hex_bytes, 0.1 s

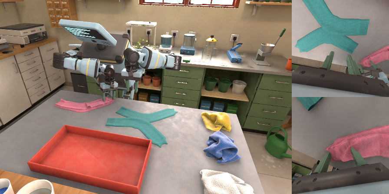R -251 655 1093, -11 99 -7, -81 -13 -57, 63. L -70 498 941, 1 100 1, -98 1 22, 41. Base. Camera 1476, 1 50 86, 100 -2 0

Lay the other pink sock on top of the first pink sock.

8027FA8308008008006C9800800800800800800A1A800800800
